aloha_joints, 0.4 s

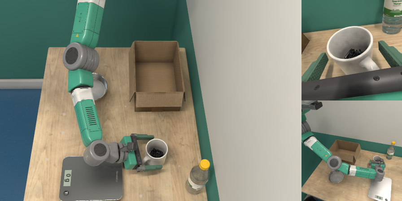R joints 21 54 -64 40 117 -81 80, 576 189 64, -18 91 -39, 98 19 0, 110. Torso joints 172. Camera 1082 84 1163, -55 8 -83, 5 100 6
[0.365, 0.947, -1.120, 0.700, 2.043, -1.417, 1.394, 1.00, 0.172]

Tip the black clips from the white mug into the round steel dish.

[0.339, 0.937, -1.114, 0.682, 2.038, -1.396, 1.383, 1.00, 0.172]
